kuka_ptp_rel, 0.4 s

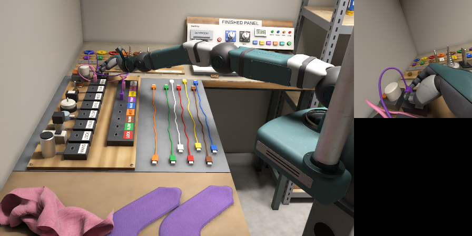R joints -20 86 28 -2 70, 892 342 59, 44 76 -48, 88 -48 3, 5, tips 17 32 124, 16 59 125, 7 45 63. Torso joints 626. Base. Camera -404 806 608, 72 -48 -49, -53 -85 6

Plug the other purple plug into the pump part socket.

PTP_REL {A1 0.11, A2 -1.63, A3 1.96, A4 -0.38, A5 -0.04}
GRIP(4.0)
SET_thumb({thumb_x 1.3, thumb_y -20.8, thumb_z 6.9})
SET_index({index_x -3.8, index_y 19.6, index_z 7.8})
